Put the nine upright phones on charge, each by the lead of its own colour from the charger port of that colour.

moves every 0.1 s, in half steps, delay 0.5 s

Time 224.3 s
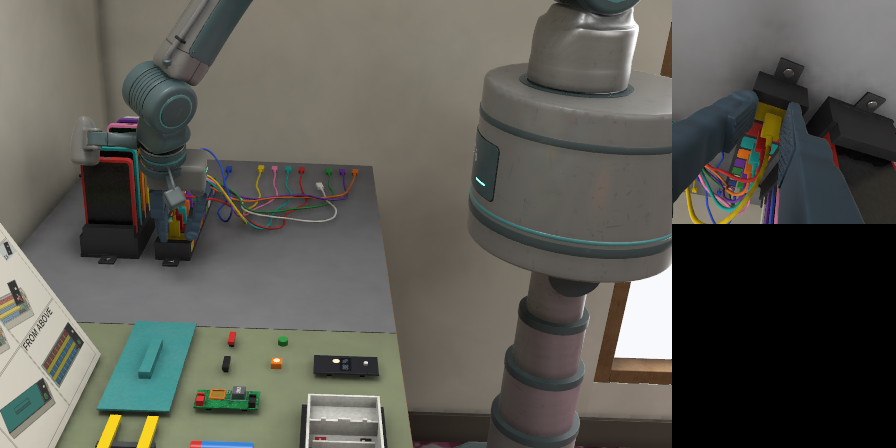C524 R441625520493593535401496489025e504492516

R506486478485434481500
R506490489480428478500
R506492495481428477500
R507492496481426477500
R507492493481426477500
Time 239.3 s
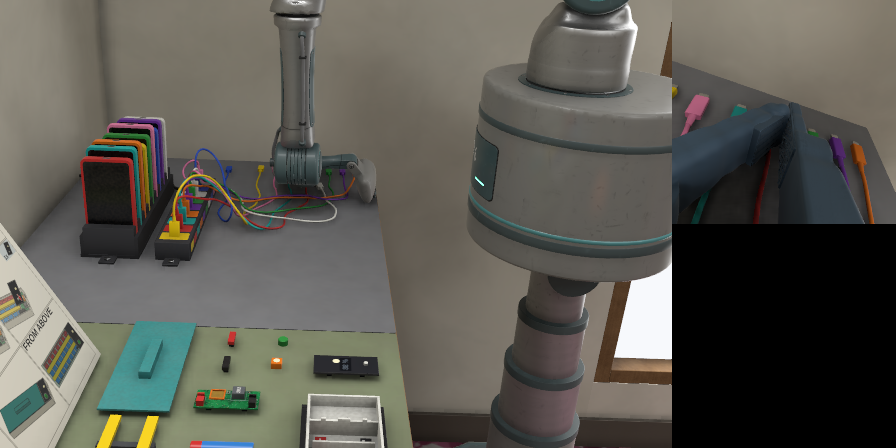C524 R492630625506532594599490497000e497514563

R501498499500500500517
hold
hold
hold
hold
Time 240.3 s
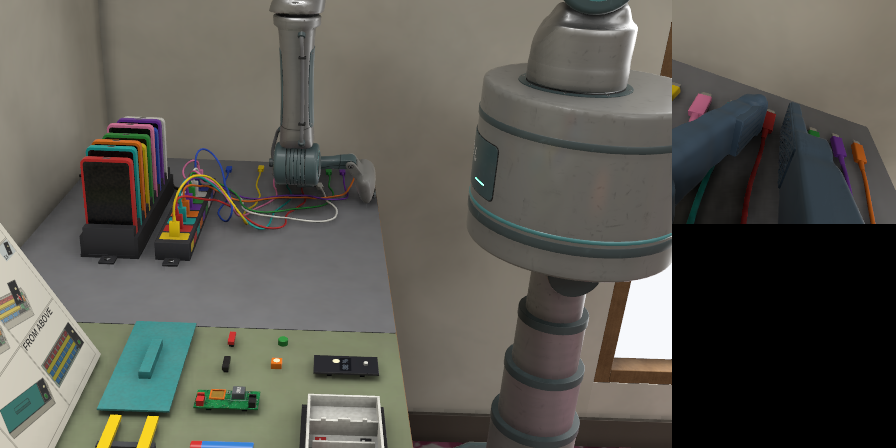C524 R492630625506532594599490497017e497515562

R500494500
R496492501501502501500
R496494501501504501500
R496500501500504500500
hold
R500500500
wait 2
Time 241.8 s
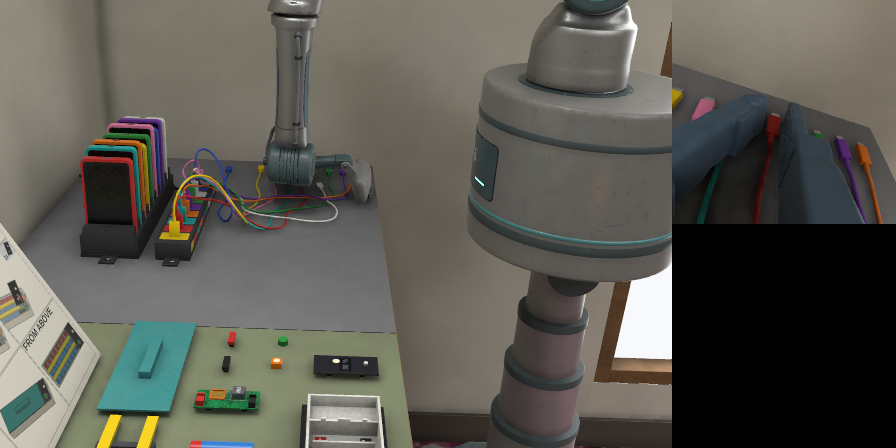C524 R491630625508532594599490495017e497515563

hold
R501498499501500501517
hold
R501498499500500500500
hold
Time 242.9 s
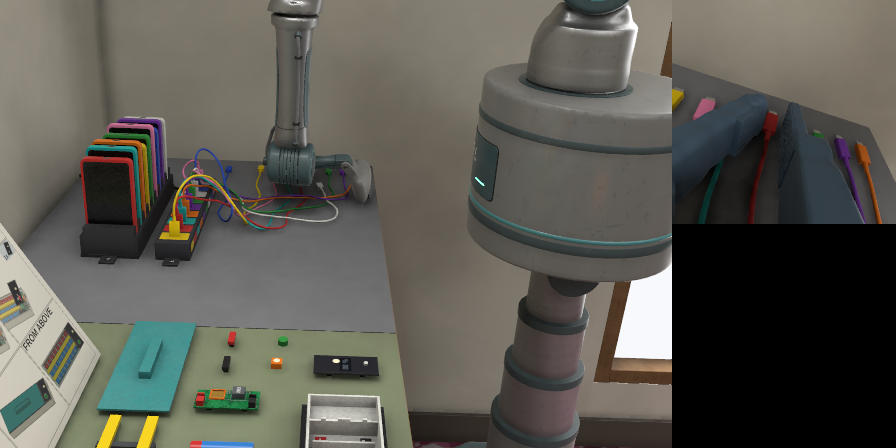C524 R491630625508532594599490495017e497515562

R500500508
R500506503500502500500
R501508501
hold
hold
R503506500499500499484
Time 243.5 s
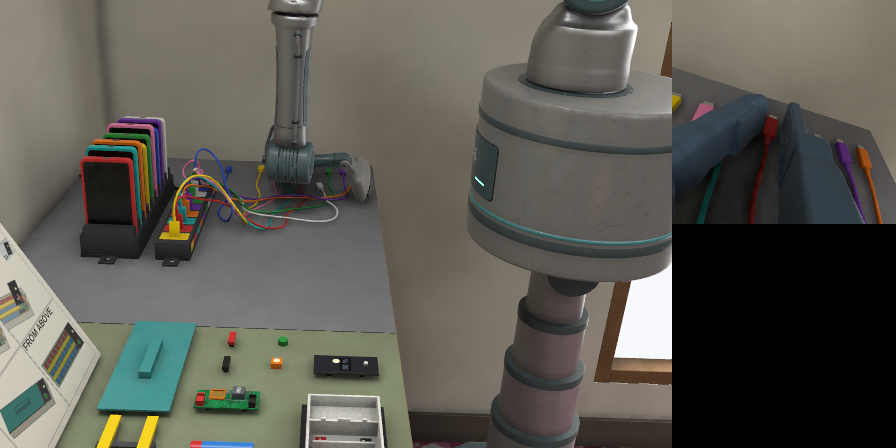C524 R490629627509532594599490494017e497515563

hold
hold
hold
hold
hold
hold
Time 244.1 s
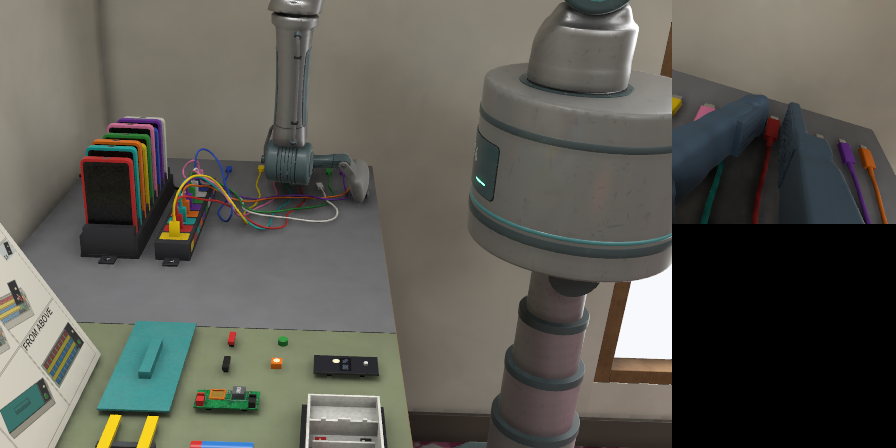C524 R490630627509532594599492494016e497515564

hold
R504474502
R503446500
R496424490497500500500
R487426474492500500500
R469430452477500499500
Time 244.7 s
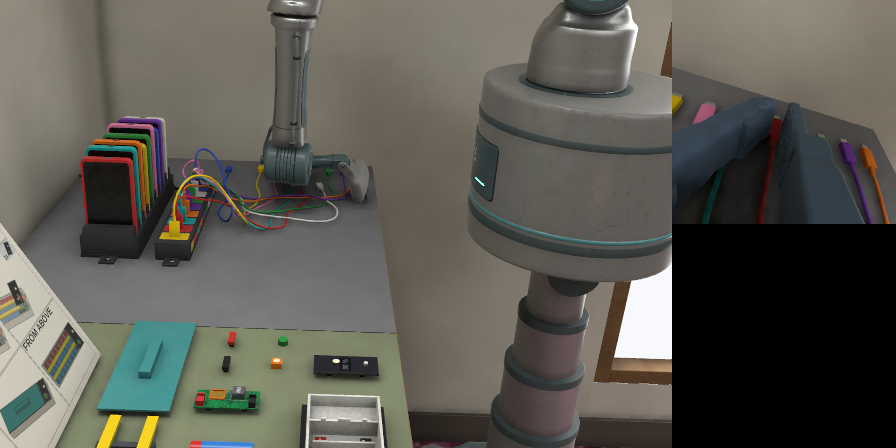C524 R490630627509532594599491494010e497515564

R455438435463500499500
R447440423456500500500
R445444417455500501500
R443444416455500501500
R442444417456498500500
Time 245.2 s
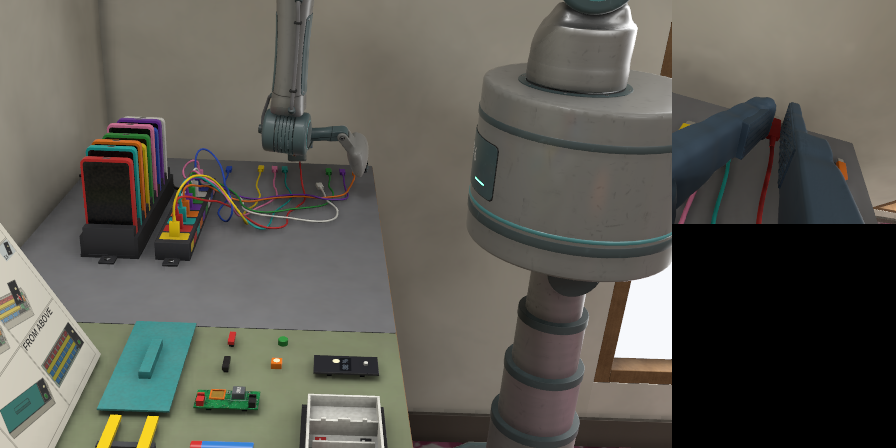C524 R487615622508540591599490495010e500496560

R442444417456498500500
R443444416453500500500
R441444413453500500500
R442446412452498501500
R442454409453498503500
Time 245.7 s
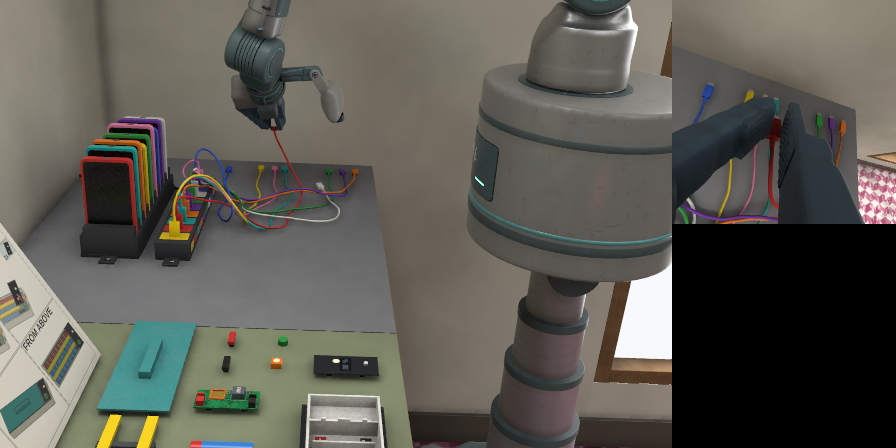C524 R475602604509568573599488500010e508474554

R442458406455498501500
R442468400456500500500
R441474396459500500500
R443484395460498502500
R445490395462498500500
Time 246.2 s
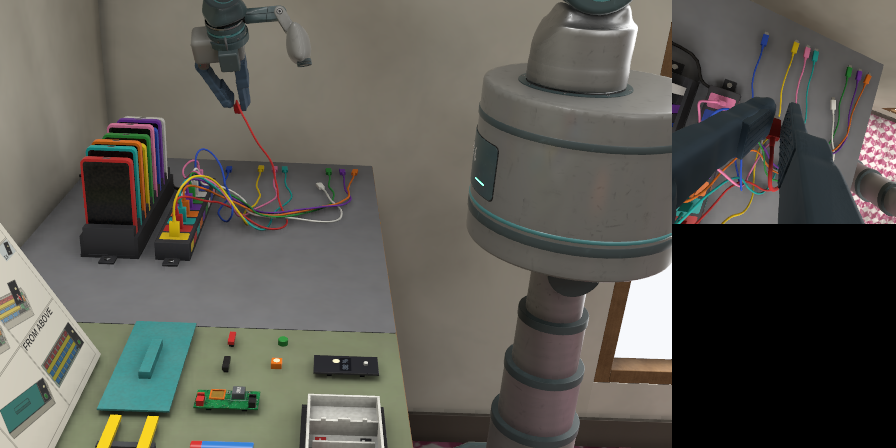C524 R459587579508592537599489506010e518458551

R447496394462500500500
R448500392462500500500
R447500394463500502500
R448500401465498500500
R446506419472498502500
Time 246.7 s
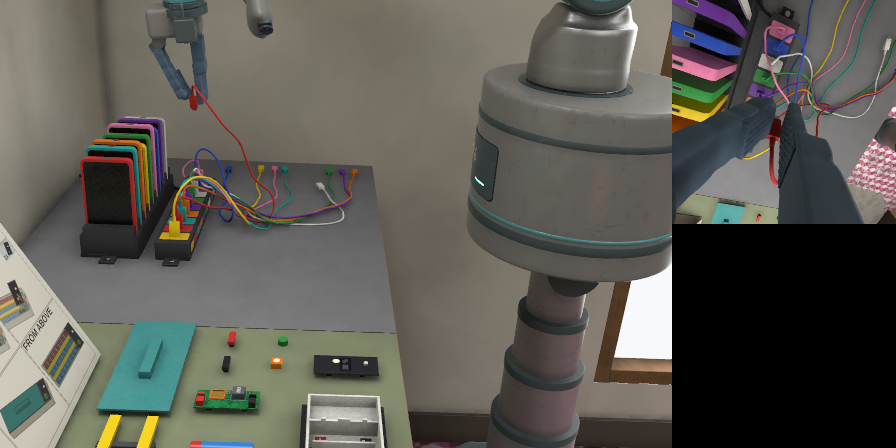C524 R446582556509599507599491511010e517459549

R445512444479500501500
R449516471
R456516491
R475510499
hold
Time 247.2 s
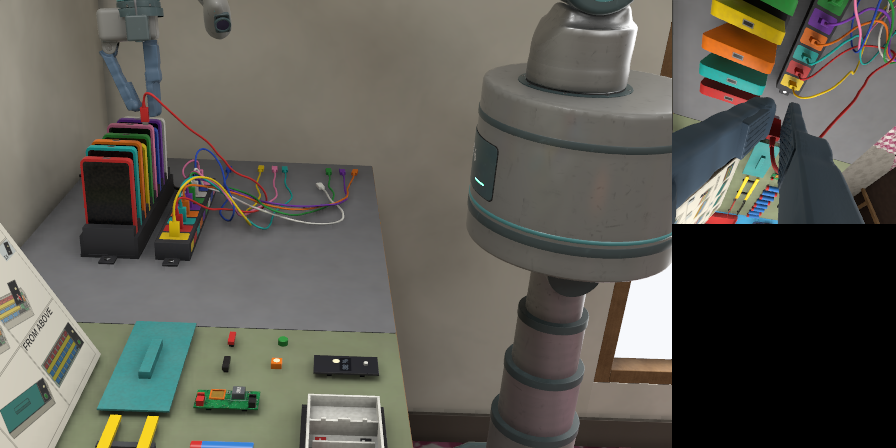C524 R431582528510597476599494515010e508473545

hold
hold
hold
hold
R497516494492506500500
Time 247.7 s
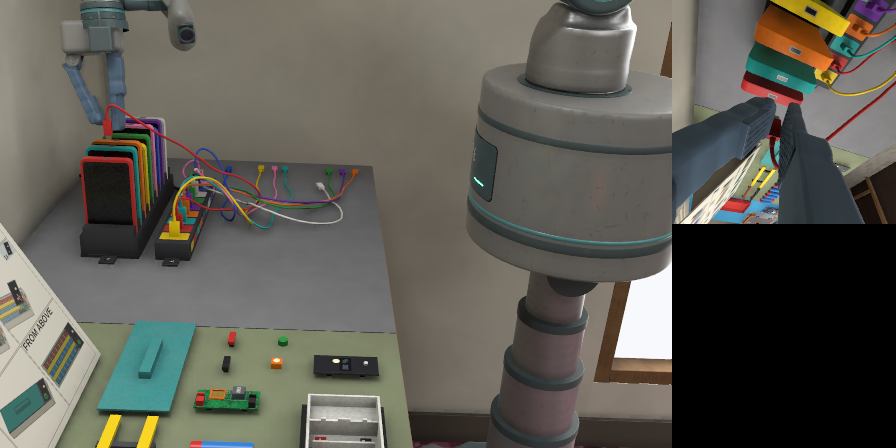C524 R421585525510595471599494515010e503484545

R495534489484510498500
R496540493486508500500
R500530497
R504514499499502501500
hold
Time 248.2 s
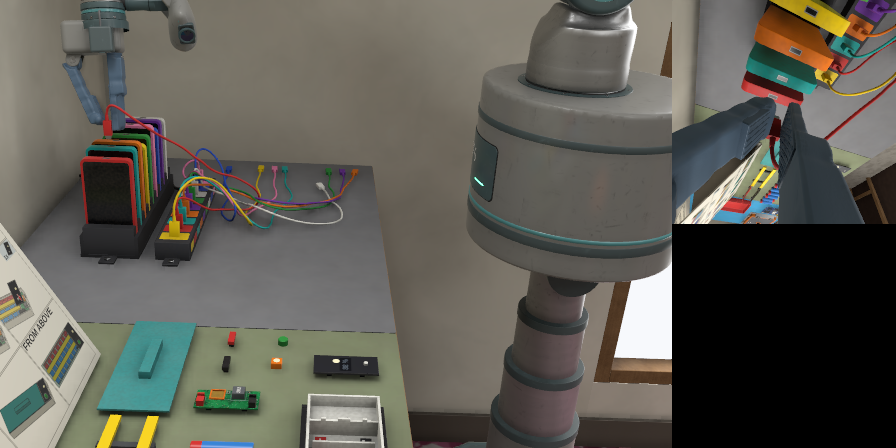C524 R421586524509595469599495513010e502485545

R504498504503500500500
R503498509504500499500
hold
R503498503503500500500
R503502500514500500500
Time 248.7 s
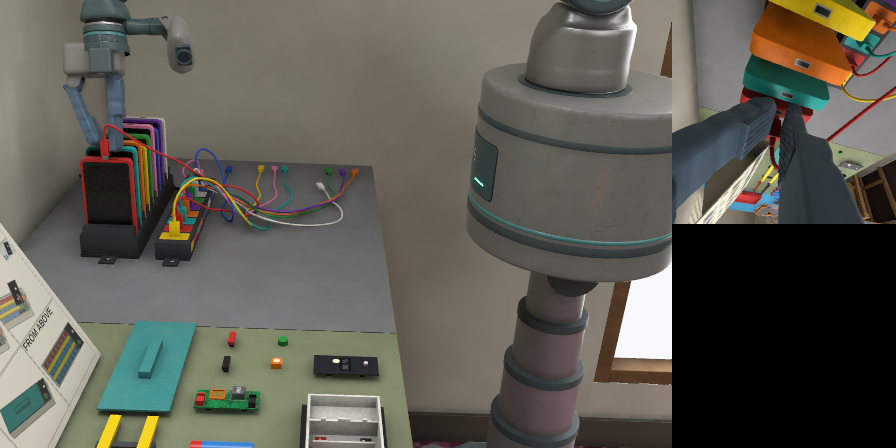C524 R420593523508593463599495509010e500490547

R501506499524500499500
R503506497521500499500
R501508499
R503510497500500500500
R503512494
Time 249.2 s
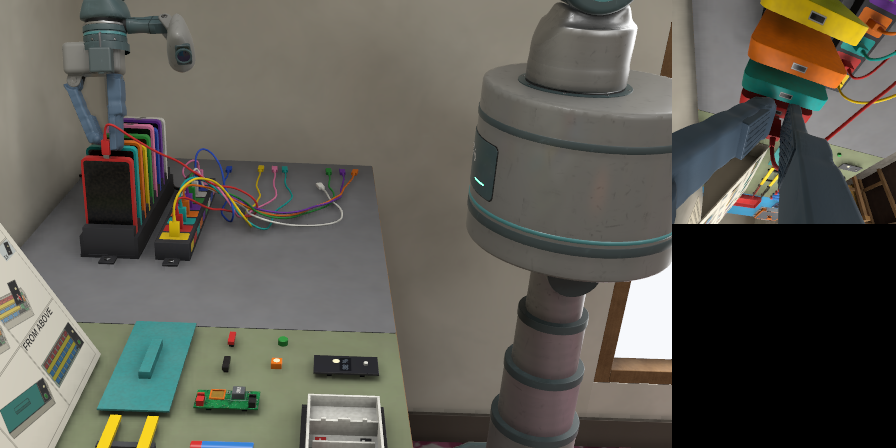C524 R420593524508594468599494509010e501490546

R503512494496500501500
hold
hold
R503500497
R503486500497500500500
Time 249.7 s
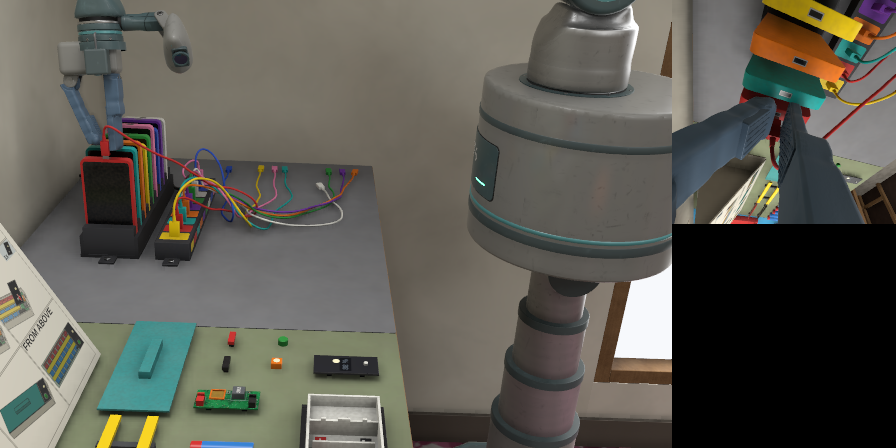C524 R420592524509597476599493509010e501490543

R503468500494500500500
R504454504493500501500
R506464503
R504484502497500500500
R501498499
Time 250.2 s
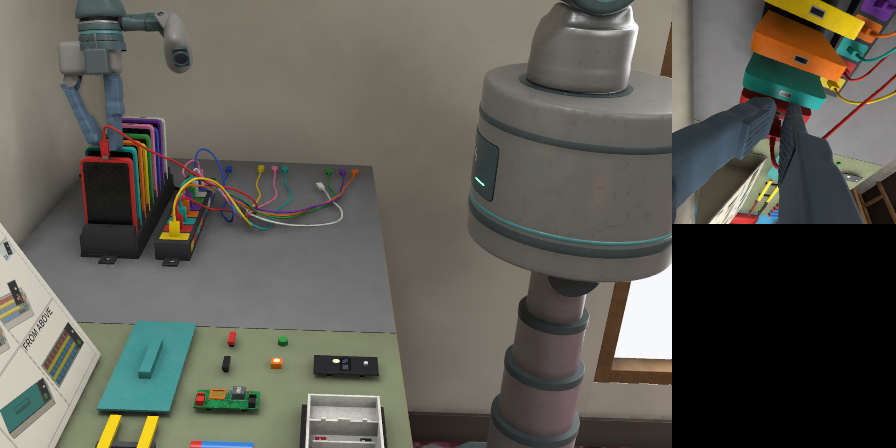C524 R420592523509596475599493509010e501490543

hold
hold
hold
R503510500493502501500
R501524499489504500500
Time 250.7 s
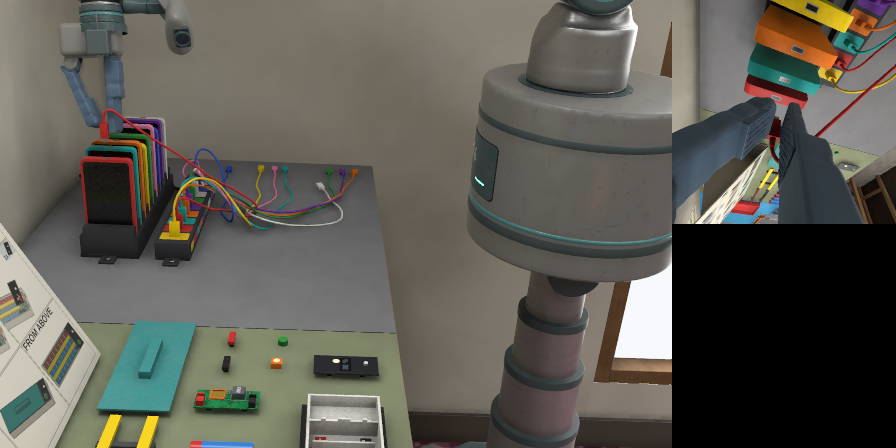C524 R420586524509595471599494509010e502486545

R503532500489504500500
R501524499
R504512499
hold
R503496506503500500500
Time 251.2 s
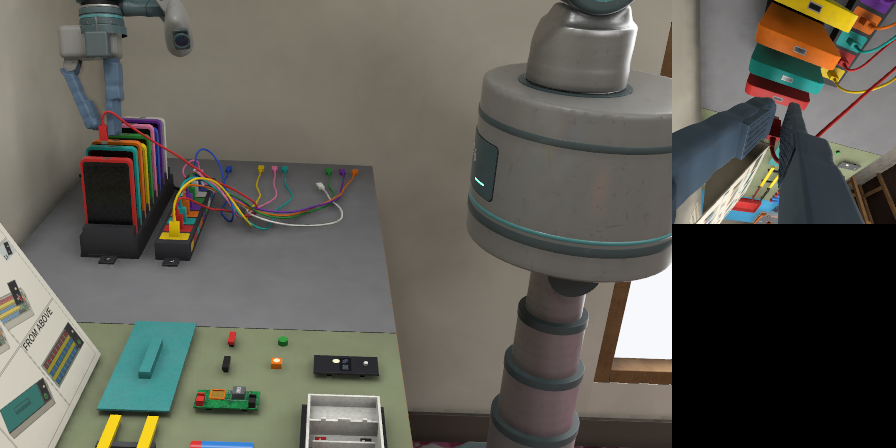C524 R420589523508594467599494508010e501488546

R502496511506500500500
hold
hold
R503500500508500500500
R503502500517500501500
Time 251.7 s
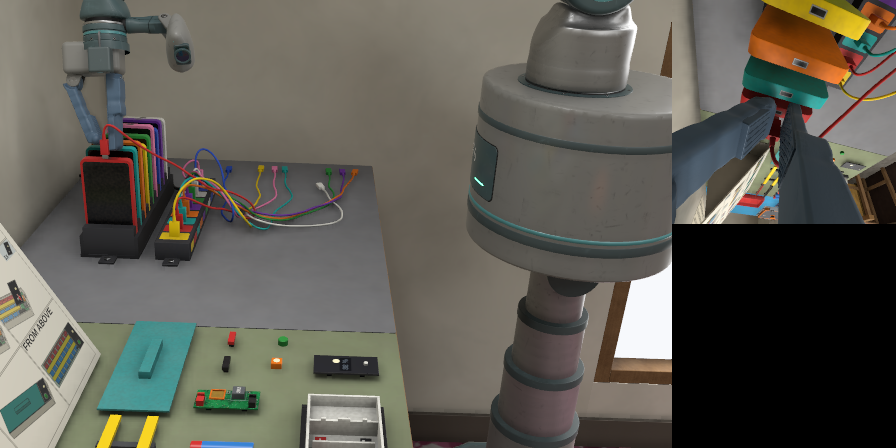C524 R420592524508593465600494508010e501489547

R501502499520498501500
R501502499516500499500
R501502499508500500500
R503502500
R503504497500500500500
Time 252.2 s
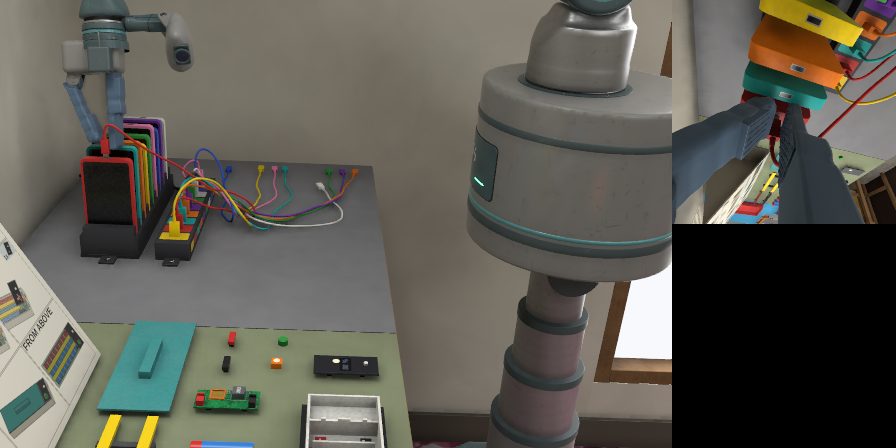C524 R420593525508596472600494507010e501489545

R503506494496500498500
hold
hold
R504514499
R504520499
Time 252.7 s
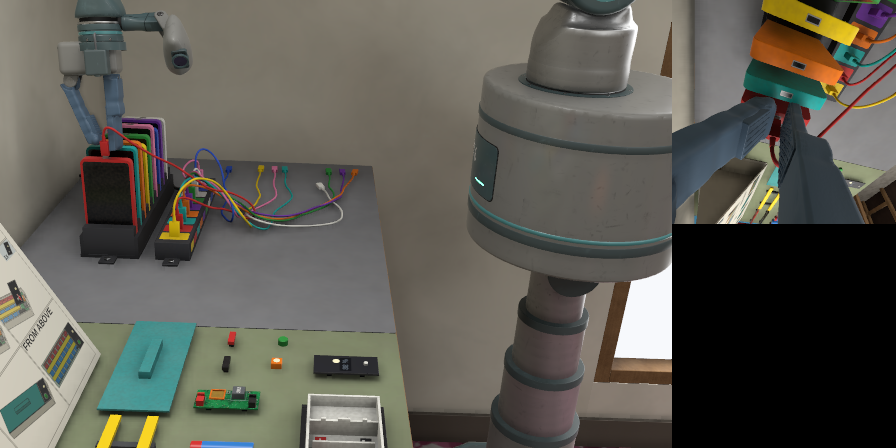C524 R420593524508597479600494507010e501489542

R504520499
hold
R503506497
R503502497
hold
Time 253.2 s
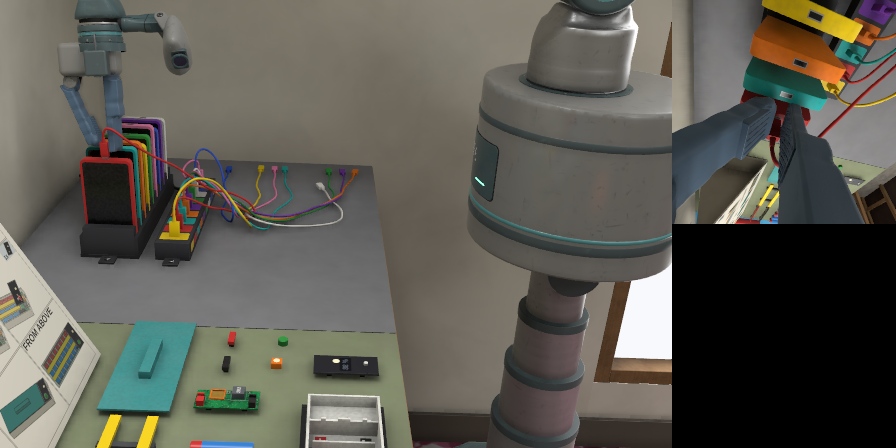C524 R420593524508597477600494507010e501489543

hold
R503502497500500500510
R503502497500500500508
hold
hold
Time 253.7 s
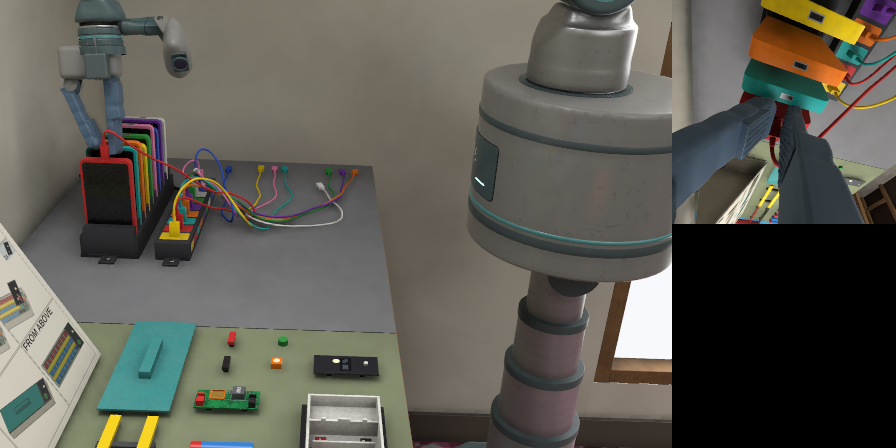C524 R420594524508597477599493507010e501490543

R504490502
R504476502
R504454502
R504436502
R514430515503500500500
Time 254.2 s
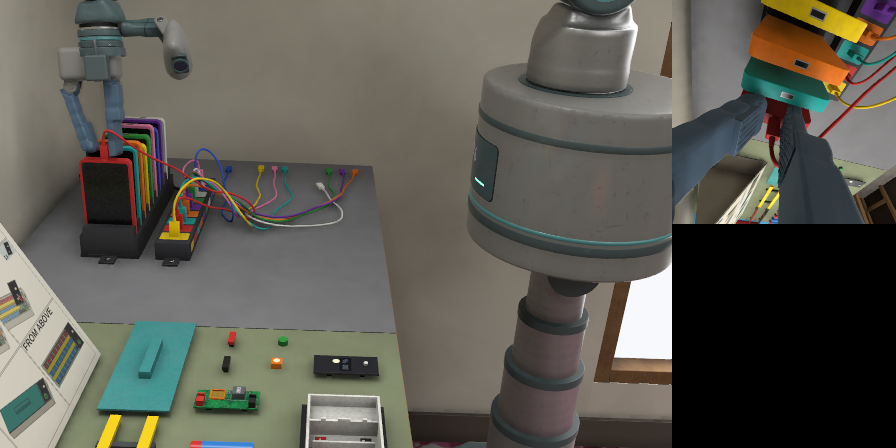C524 R420595523508597477599493508018e501490542

R534442539507500502500
R553466563511500503500
R568494579513500502500
R575512586516500502500
R575518589517498501500
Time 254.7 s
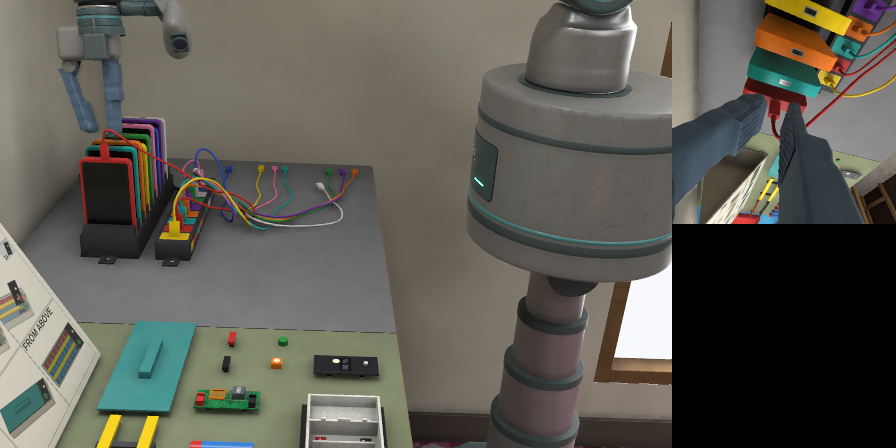C524 R420585524508597477599493508018e502485543

R573516587517498501500
R575516589517498501500
R575518589517500501500
R573520587517498501500
R569524589521498502500
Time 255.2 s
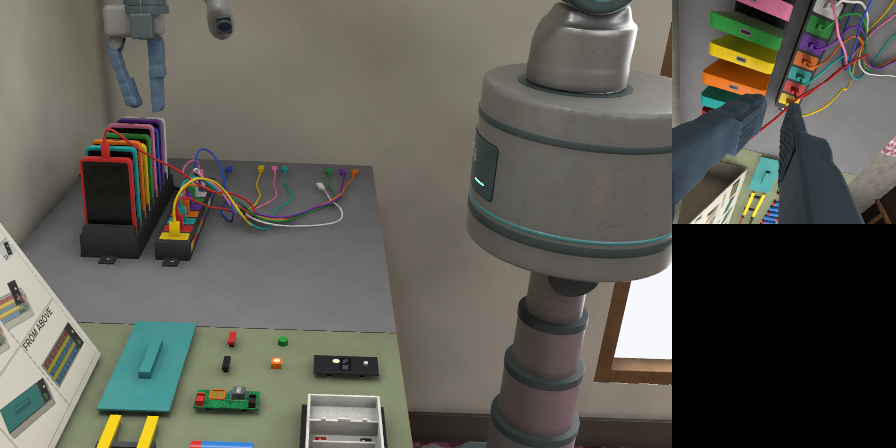C524 R435582542505599487600495507018e511468548

R565528593528498504500
R559532593535498505500
R551538589544498506500
R544540585549498506500
R538540582552498506500
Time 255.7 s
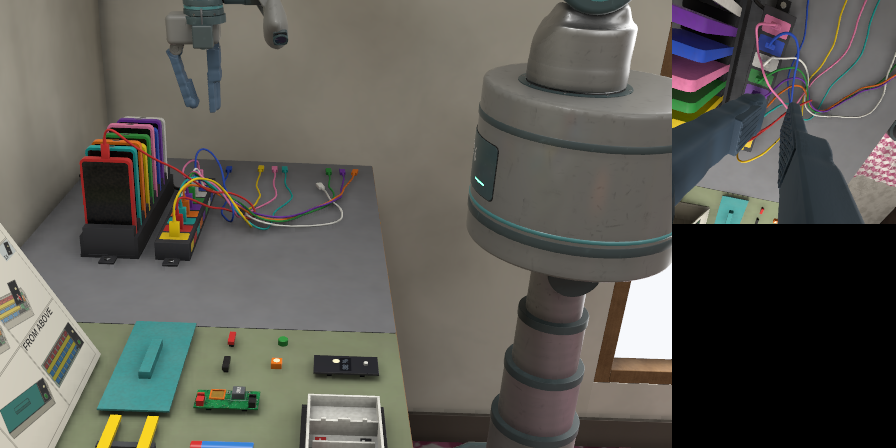C524 R455588568503600504600496508018e520456557

R537542583554498507500
R538546588555496509500
R539548592556496510500
R535550587551496510500
R531552577544496509500
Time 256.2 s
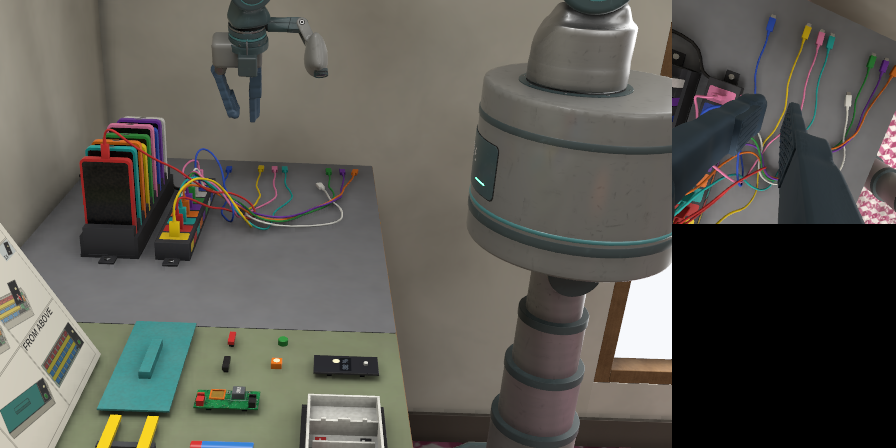C524 R467598591498592539600499508018e519458558

R529554566532498505500
R528556559524498505500
R522548547517500503500
R519538535513500502500
R509518519507500502500
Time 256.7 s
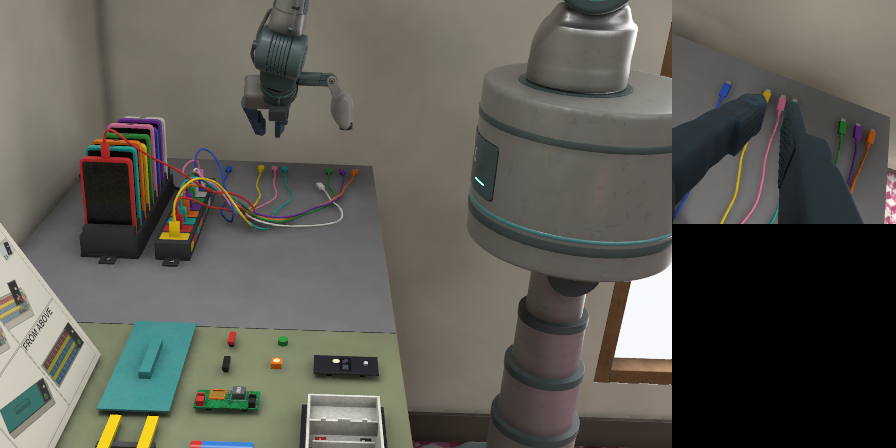C524 R476611613490567573599502512018e508476562

hold
R501498499
hold
R500500497
R489508488
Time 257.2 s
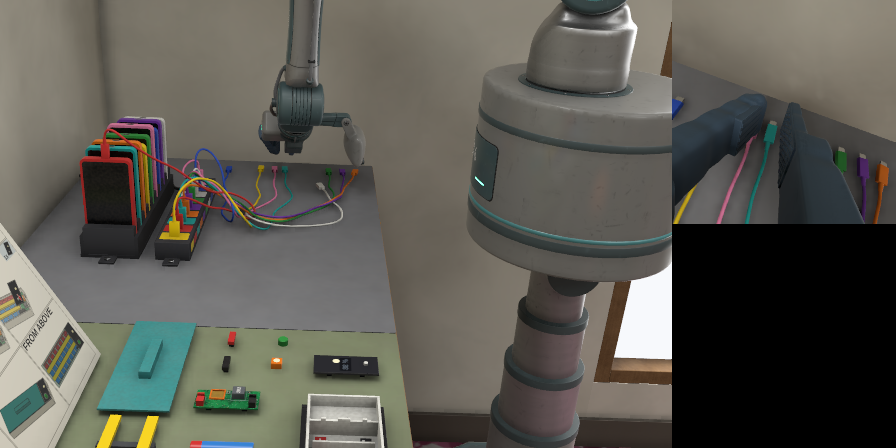C524 R481622625488556582599503513018e502492569

R477520478
R474524475
R481522480500502500500
R492520488
R499520496
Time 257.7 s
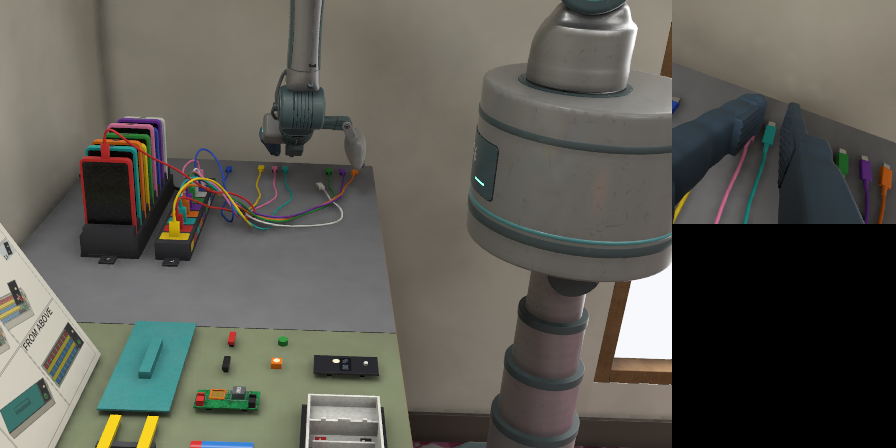C524 R481623625488556582599503513018e502492569

R510512507
R516504515
R521498519
R521498519
R515498513
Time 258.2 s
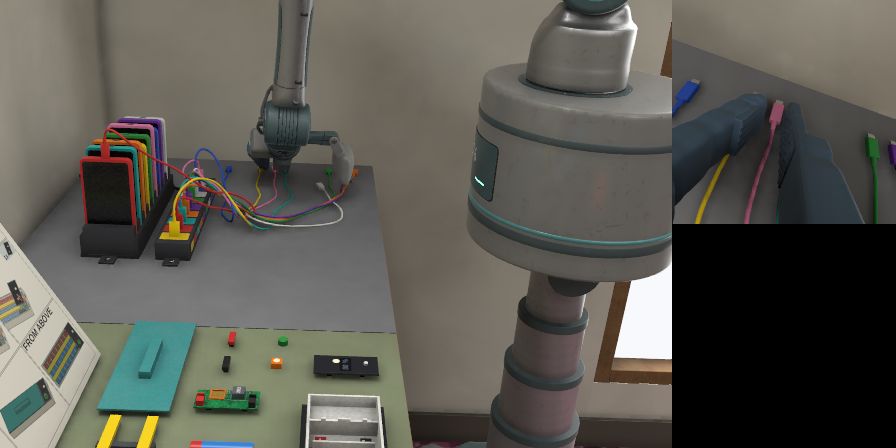C524 R476629620489556582599503512018e500499564

R508496506
R503484500503500500500
R504470502509502497500
R516472502520504492500
R528484507533506486500
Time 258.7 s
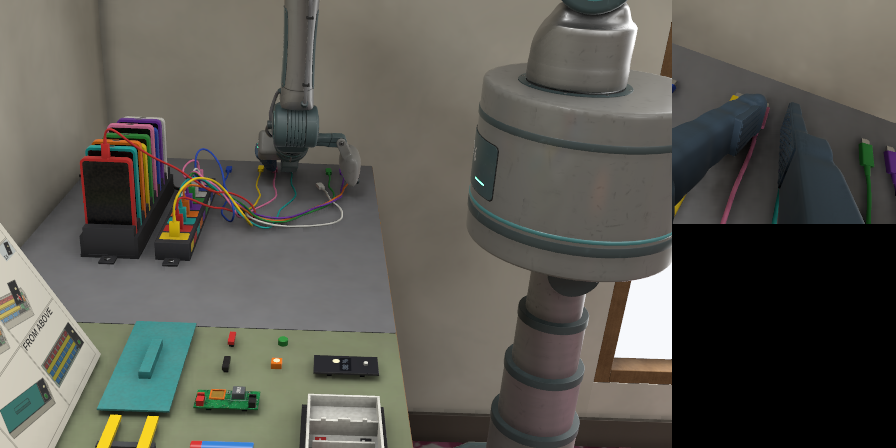C524 R479630624488556582599503512018e500500568

R531494507536506486500
R527494505531506490500
R518494502519504494500
R510496499509502497500
hold
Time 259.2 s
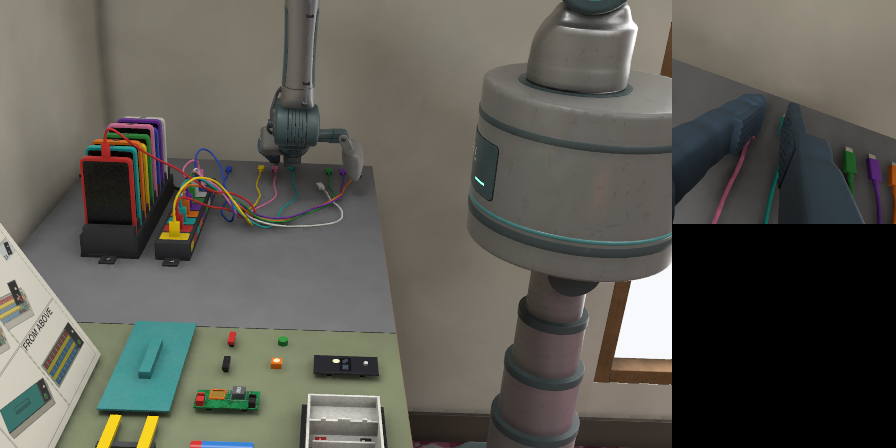C524 R482626626493546589599497510018e499503566

R501498499
hold
hold
R482502501481496506500
R460504502466492513500
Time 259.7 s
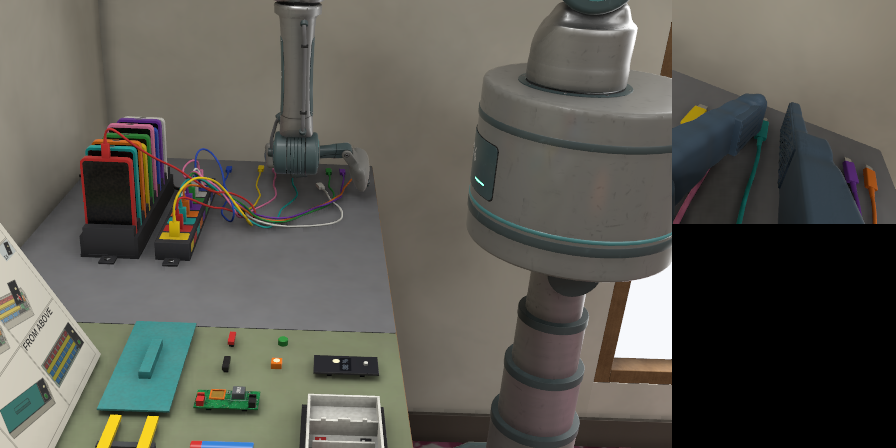C524 R486626626497532595599491506018e498510564

R458502501461492517500
R467504500467494514500
R480510499480496508500
R493516498
R510516499
R518508499
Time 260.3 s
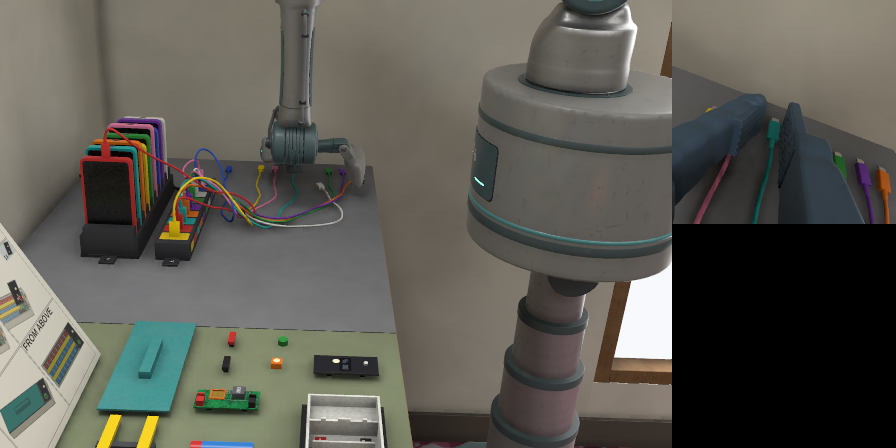C524 R480627627492546589599497510018e500502567

R518500499
R511496500
R506484500501500499500
R504472502507500496500
R517472503522500491500
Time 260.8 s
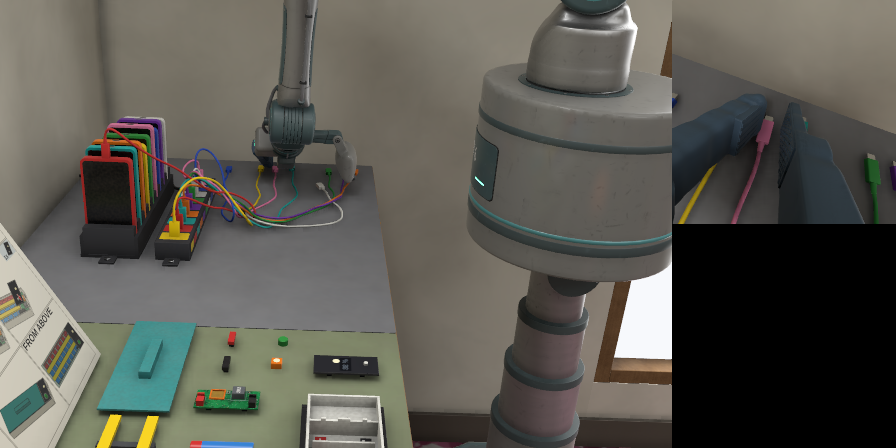C524 R477630627488556582599503512018e501501570

R528484507534500487500
R531494507537500487500
R525496507531500490500
R517496503
R508496500507500499500
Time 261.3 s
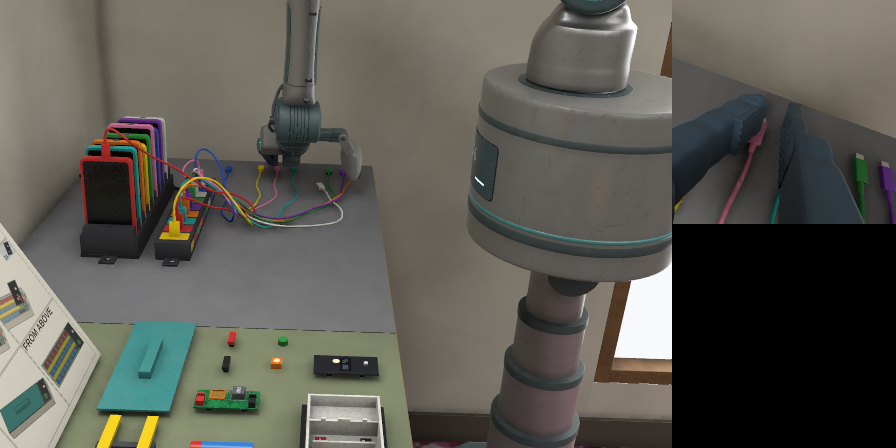C524 R479628628488554583599502513018e501499570

hold
hold
R500502497500506500500
R500508497500510500500
R500512497500508500500
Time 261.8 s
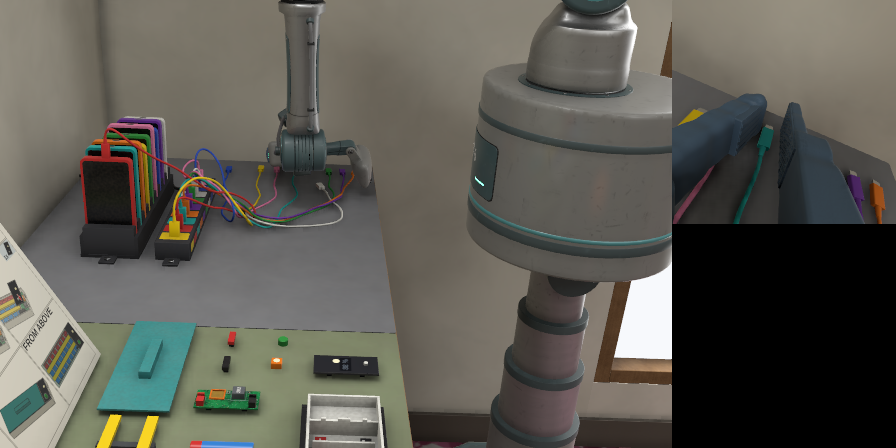C524 R485626629492533594599490512018e498510567

R501514499
R501514499
R501514499
hold
hold
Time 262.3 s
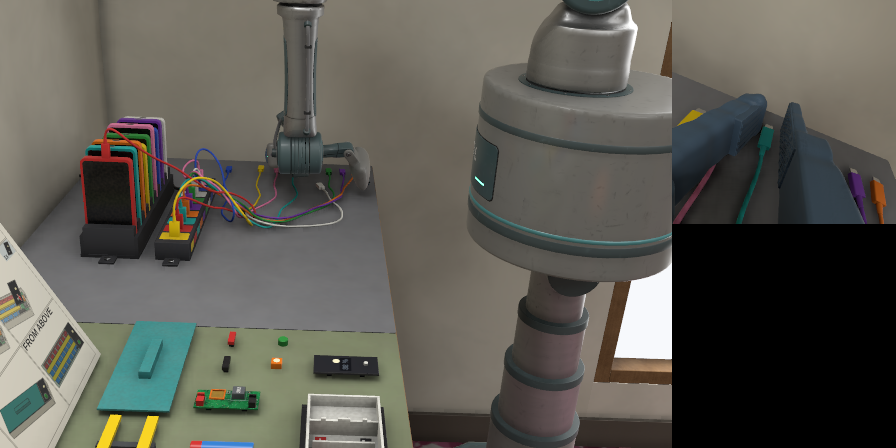C524 R485627629496532595599490508018e498513566

hold
R499498499
R497494497500498497500
R497498497
R501504499
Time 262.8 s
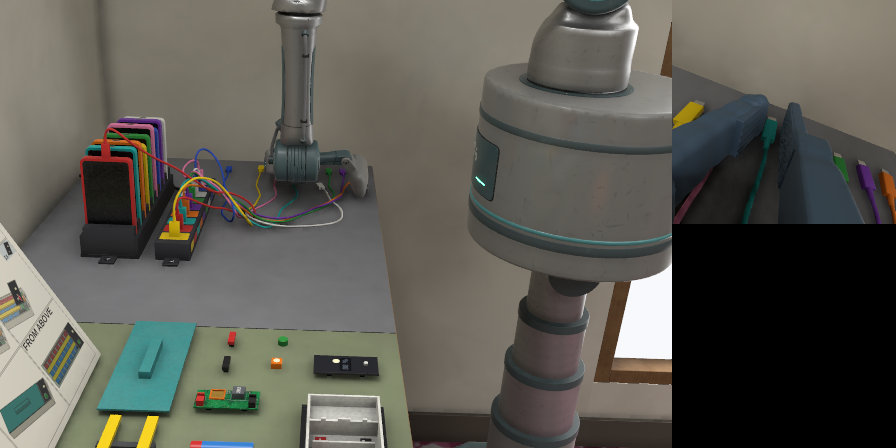C524 R485630629496532595599491507016e498515566

R504506499
R501504499
hold
hold
R501502499500498500483
hold
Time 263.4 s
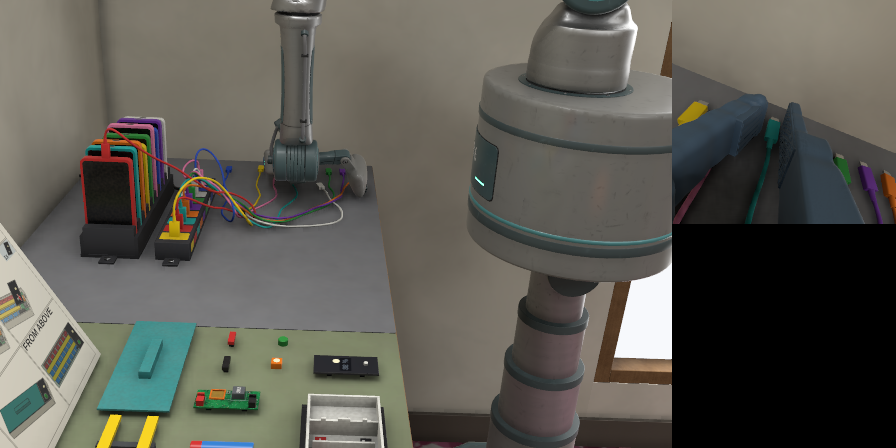C524 R485630629496532595599491508017e498515566

R501502499500500497500
hold
hold
hold
R503470497
